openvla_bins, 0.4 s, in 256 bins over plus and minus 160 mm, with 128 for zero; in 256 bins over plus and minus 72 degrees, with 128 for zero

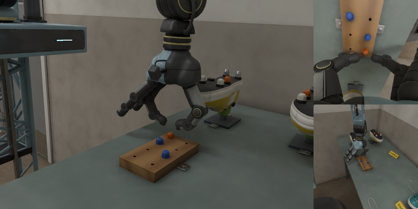R 33 49 621, -6 95 30, -84 -21 50, 24, tips 0 -25 158, 30 125 157, 0 22 160, -30 124 157. Camera 1083, 6 -95 -30

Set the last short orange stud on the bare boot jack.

128 132 130 128 128 128 38 128 129 128 128 128 128 128 127 128 128 128 128
